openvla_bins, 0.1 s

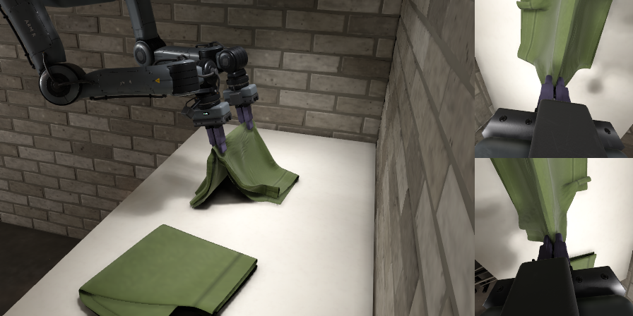R -49 -27 1197, 21 92 33, 89 -4 -45, 8. L 31 -103 1362, 21 92 32, -89 4 45, 8. Base. Camera 658, 3 -90 -43

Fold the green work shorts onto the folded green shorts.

132 123 123 127 129 125 14 131 123 123 127 129 126 13 128 128 128
